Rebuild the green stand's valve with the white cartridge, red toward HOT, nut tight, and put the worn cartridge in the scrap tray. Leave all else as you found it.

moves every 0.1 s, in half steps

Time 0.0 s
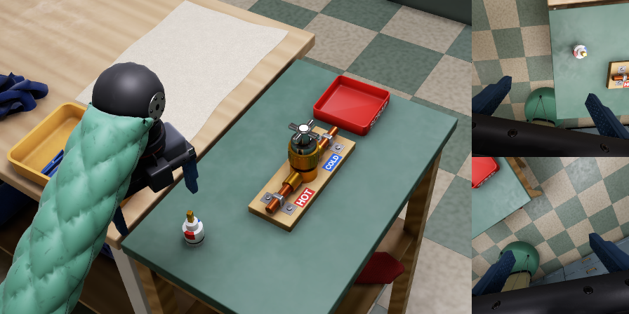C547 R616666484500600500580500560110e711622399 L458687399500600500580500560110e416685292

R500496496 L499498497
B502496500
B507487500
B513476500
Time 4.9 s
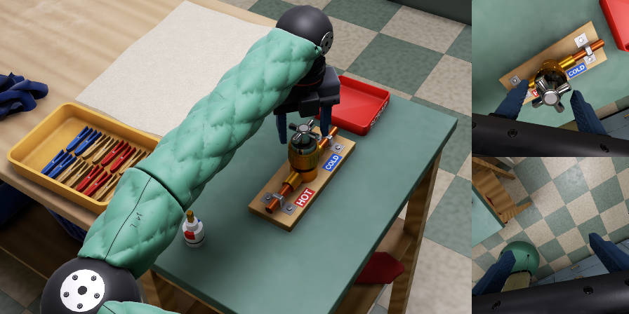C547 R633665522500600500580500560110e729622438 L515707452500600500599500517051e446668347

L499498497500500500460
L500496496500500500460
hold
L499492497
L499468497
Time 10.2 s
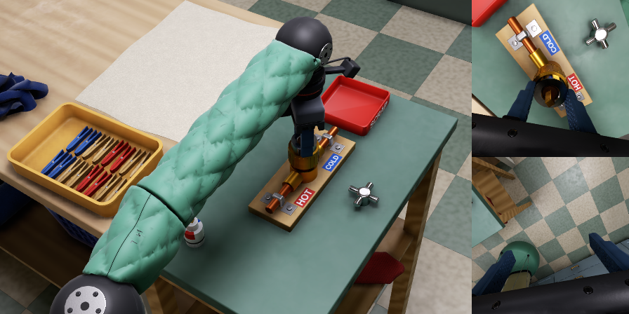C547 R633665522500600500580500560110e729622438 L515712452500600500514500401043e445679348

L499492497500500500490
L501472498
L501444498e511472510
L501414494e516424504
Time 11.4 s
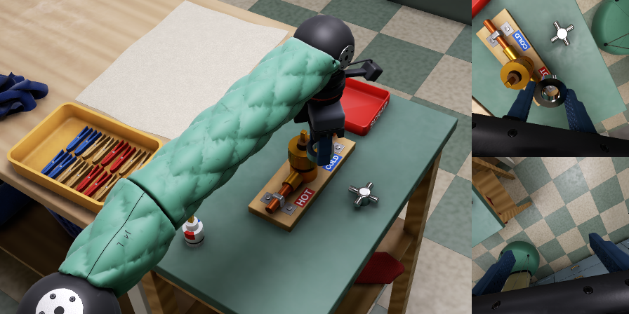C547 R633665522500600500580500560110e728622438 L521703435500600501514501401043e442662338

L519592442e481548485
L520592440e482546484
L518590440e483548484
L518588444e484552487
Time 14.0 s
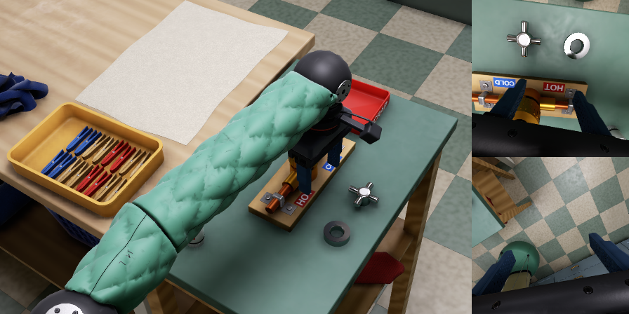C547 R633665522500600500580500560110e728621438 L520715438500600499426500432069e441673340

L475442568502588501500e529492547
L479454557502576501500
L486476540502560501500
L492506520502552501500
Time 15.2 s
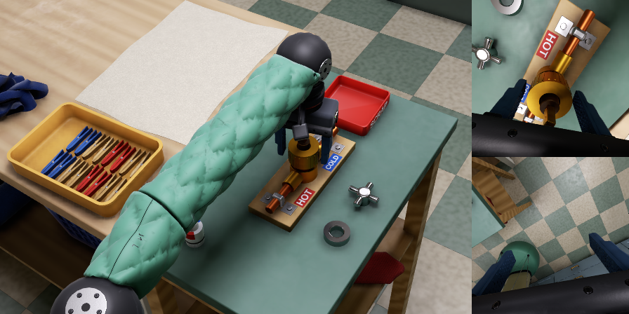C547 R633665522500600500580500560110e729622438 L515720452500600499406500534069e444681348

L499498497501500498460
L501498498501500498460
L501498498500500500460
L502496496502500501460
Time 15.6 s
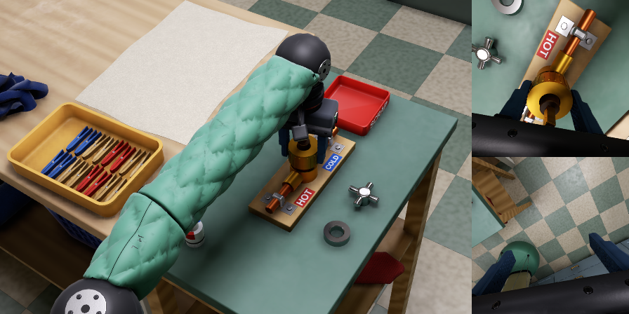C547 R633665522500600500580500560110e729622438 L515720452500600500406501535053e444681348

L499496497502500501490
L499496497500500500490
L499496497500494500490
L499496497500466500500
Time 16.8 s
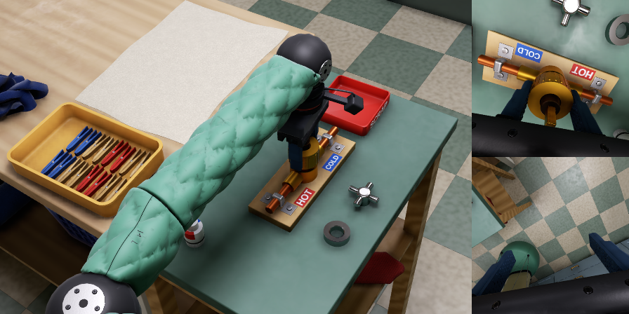C547 R633665522500600500580500560110e729621438 L515720452500600500461501408053e444677347

L497494496500388500500e509484509
L497494496500386500500
L497492496500390500500
L497492496500388500500e507488508
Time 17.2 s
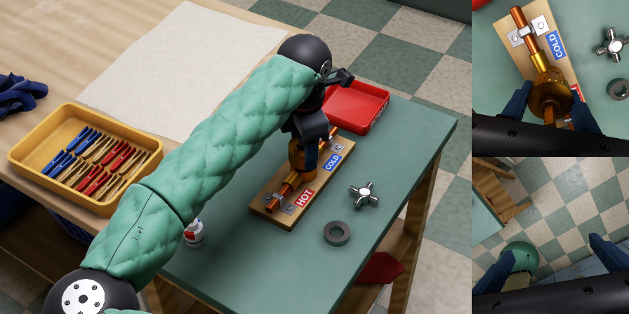C547 R633665522500600500580500560110e729622438 L515720452500600501540500408053e444674347

L497492496500388500500e508480506
L497492496498388499500e508480506
L497492496498388499500e509486509
L497492496500388500500e506486505
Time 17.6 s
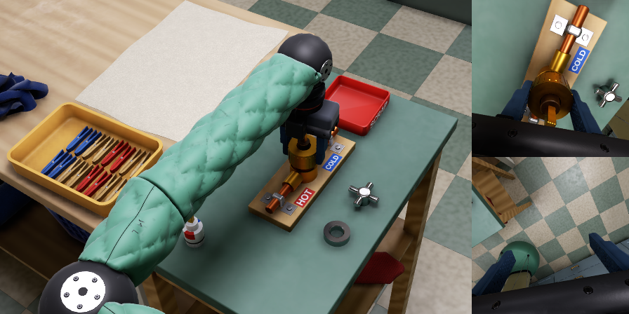C547 R633665522500600500580500560110e729621438 L515720452500600500594500466053e445669346

L497492496500388500500e509486509
L497492496500390500500e508484506
L497492496500386500500e510480507
L497490496500386500500e507482504
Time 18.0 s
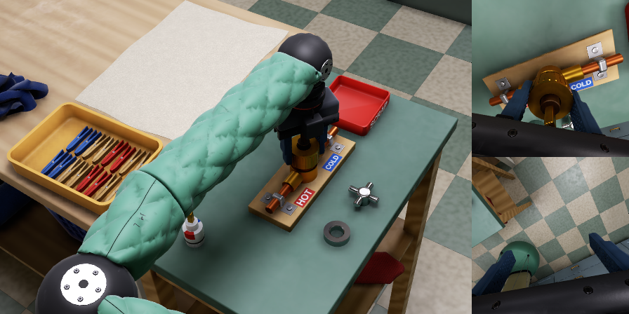C547 R633665522500600500580500560110e729622438 L515720452500600500590500544053e446665346

L497490496500388500500e508484506
L497490496500388500500e510482507
L497490496500388500500e510482507
L497490496500386500500e511478506
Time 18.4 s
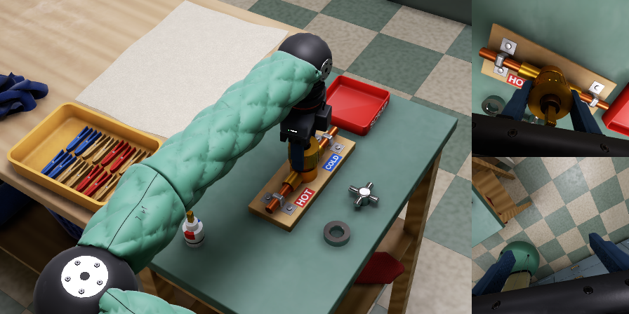C547 R633665522500600500580500560110e729621438 L515720452500600500529500596053e446660345

L497490496500386500500e511476506
L497490496500386500500e512476507
L497490496500396500500e512478507
L497490496500412500500e511482508
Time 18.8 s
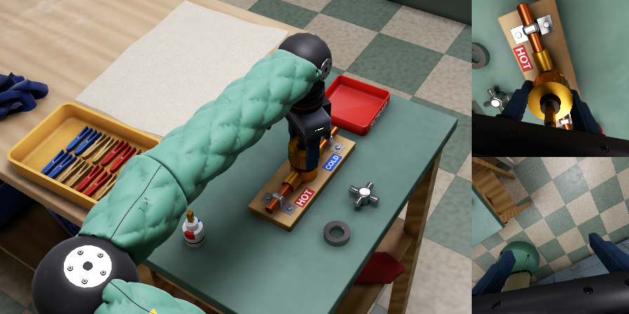C547 R633665522500600500580500560110e729622438 L515720452500600500454500589053e448655344

L497490496500444500500
hold
hold
L497490496500500500500
L497490496500500500512
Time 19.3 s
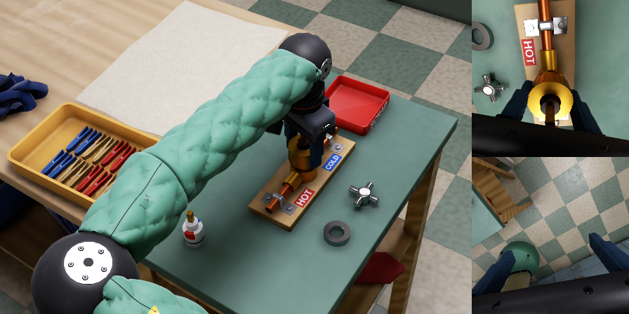C547 R633665522500600500580500560110e729621438 L515720452500600500440500580053e448653344

hold
hold
hold
L501498498500506500500
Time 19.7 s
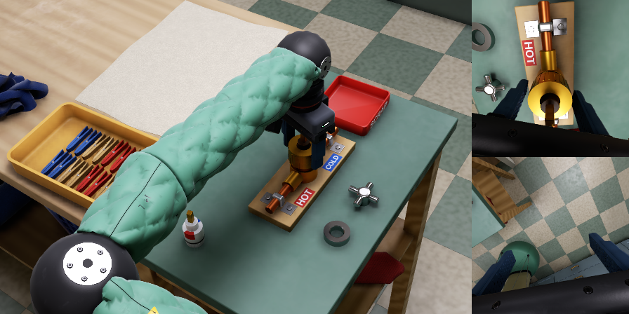C547 R633665522500600500580500560110e729621438 L515719452500600500440500580065e448653344

L501498498500542500500
L499498497500584500500e498530512
L499498497500610500500
L499498497500612500500e497536514
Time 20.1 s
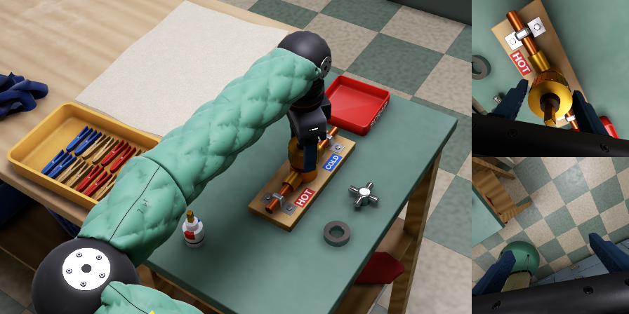C547 R633665522500600500580500560110e729622438 L515719452500600500486500599065e447657344

L499498497500612500500
L500498496500612500500e500530513
L502500496500612500500
L501498498500614500500e499528511
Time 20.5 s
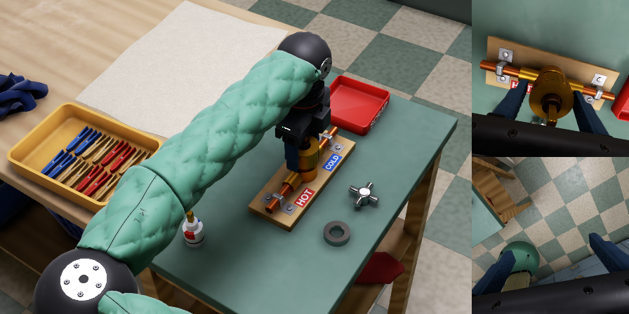C547 R633665522500600500580500560110e729622438 L515719452500600500563500578065e446662345

L499498497500614500500
L499496497500612500500e501526512
L499498497500614500500
L501498498500614500500e501528512
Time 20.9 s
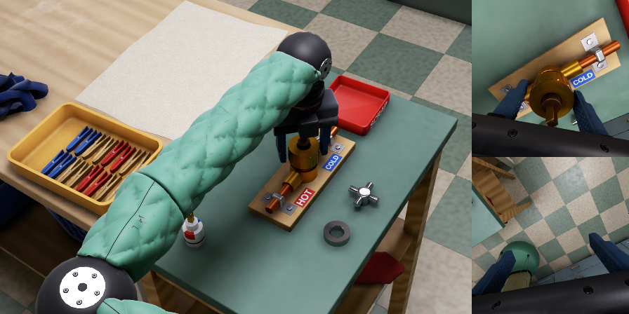C547 R633665522500600500580500560110e729622438 L515719452500600500600500507065e445667346

L501500498500614500500
L501498498500616500500e502524513
L499498497500614500500
L499496497500612500500e503518511
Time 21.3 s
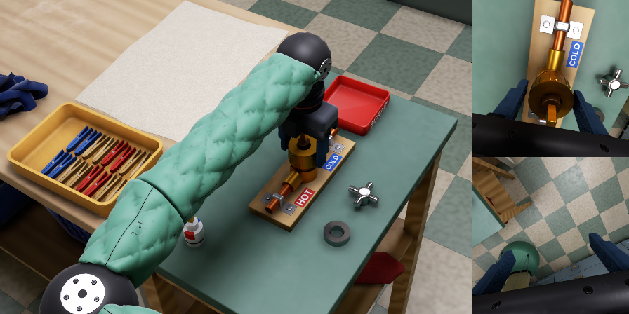C547 R633665522500600500580500560110e729621438 L515719452500600500572500431065e445671346

L500498496500612500500
L502498496500614500500
L499500497500612500500e503520511
L499498497500612500500
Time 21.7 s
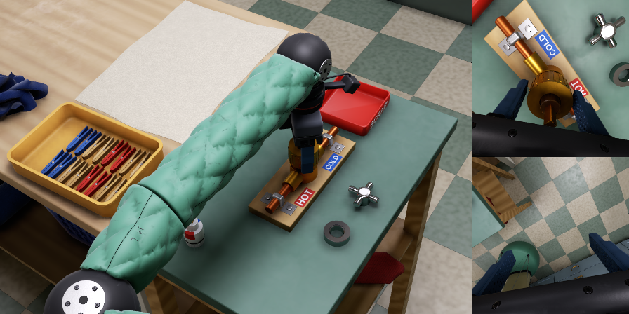C547 R633665522500600500580500560110e729622438 L515720452500600500499500400065e444675347

L499496497500612500500
L501498498500608500500e503522511
L499498497500572500500
hold
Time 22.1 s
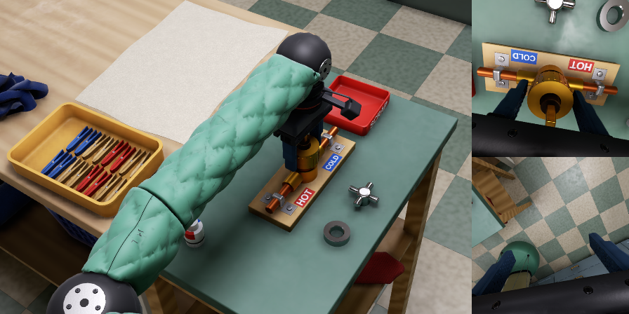C547 R633665522500600500580500560110e729621438 L515720452500600500434500425065e444677348

hold
hold
L499496497501500498460
L499498497501500498460
L499498497502500501460
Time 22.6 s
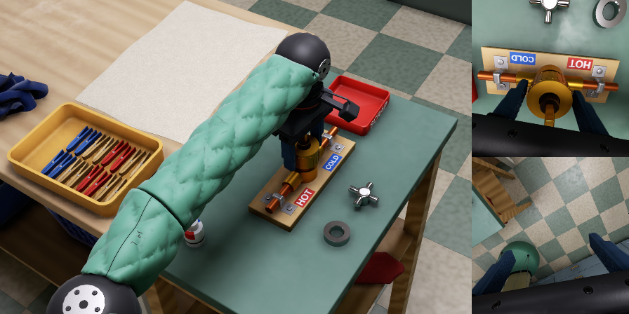C547 R633665522500600500580500560110e729621438 L515720452501600500432500427063e444678347

L501496498502500501460
L500496496500500500490
L500496496500500500490
L500496496500486500490
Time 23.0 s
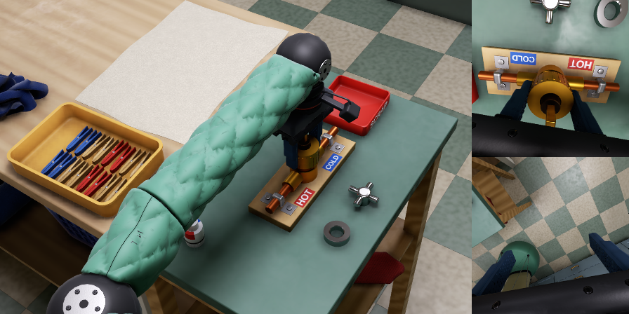C547 R633665522500600500580500560110e729621438 L515720452500600500433500426054e444678347

L500496496500456500500
L500496496500426500500e507490508
L500496496500404500500
L500494496500394500500
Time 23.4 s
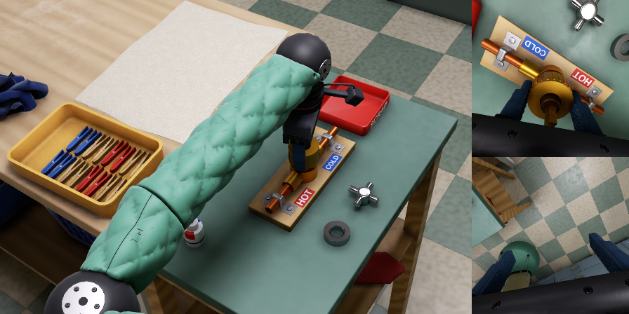C547 R633665522500600500580500560110e729622438 L515720452500600500482500402054e444676347

L500494496500390500500e507490508
L499494497500390500500
L499494497500388500500e509484509
L499494497500390500500
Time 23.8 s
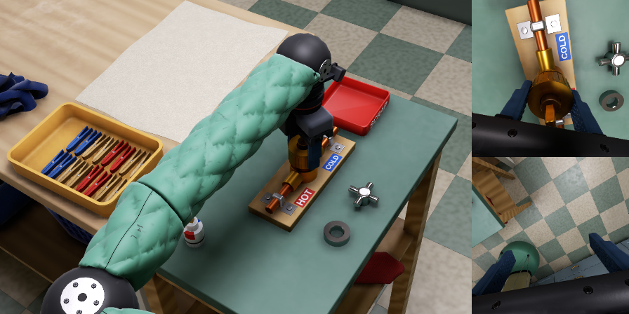C547 R633665522500600500580500560110e729622438 L515720452500600500559500419054e444673346

L499494497500390500500
L499494497500390500500e509486509
L499494497500390500500
L499492497500388500500e508482506
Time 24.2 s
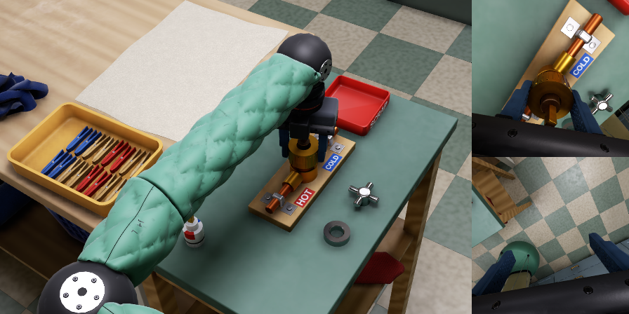C547 R633665522500600500580500560110e729622438 L515720452500600500599500485054e445669346

L499492497500388500500e511482510
L498492499500388500500e510480507
L498492499500390500500e510482507
L496492498500388500500e510482507
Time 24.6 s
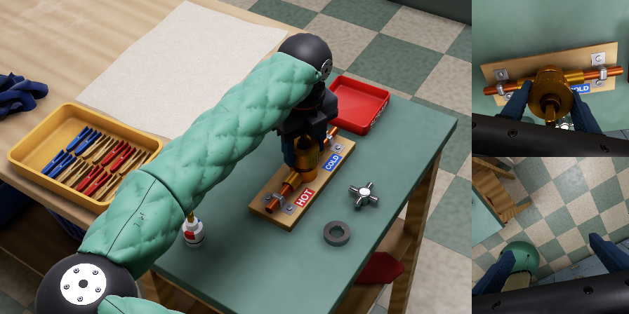C547 R633665522500600500580500560110e729622438 L515720452500600500579500561054e446664345

L496492498500388500500e510482507
L496492498500390500500e510482507
L496490498500390500500e510480507
L496490498500390500500e511478508
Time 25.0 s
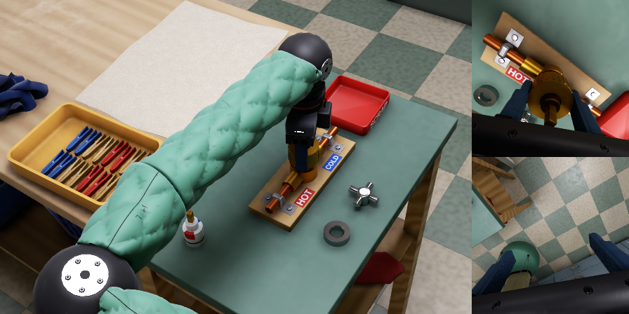C547 R633665522500600500580500560110e729621438 L515720452500600500511500599054e447659345

L497490496500388500500e511478506
L497490496500394500500e512478507
L497490496500406500500e513480509
L496490495500430500500
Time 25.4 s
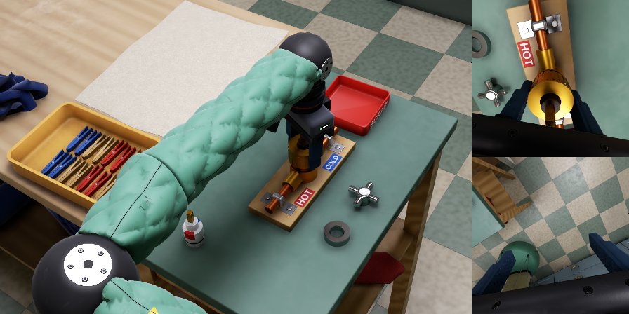C547 R633665522500600500580500560110e729622438 L515720452500600500443500582054e448654344

L496490495500464500500
hold
hold
L497490496500500500511
